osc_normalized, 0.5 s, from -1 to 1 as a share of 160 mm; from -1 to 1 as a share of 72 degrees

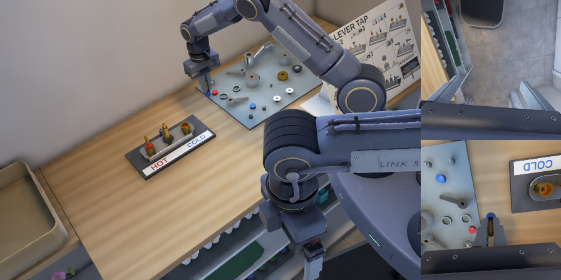R 332 -644 117, 0 0 -100, 97 23 0, 8. L 427 127 382, 0 0 -100, 0 100 0, 110. Base. Camera 591 428 974, -15 -69 -71, -93 35 -14

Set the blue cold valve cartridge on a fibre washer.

[0.563, 0.344, -0.059, -0.003, -0.001, 0.020, 1.00, 0.002, 0.002, -0.001, 0.000, 0.000, 0.000, -1.00, 0.000, 0.000, 0.000]
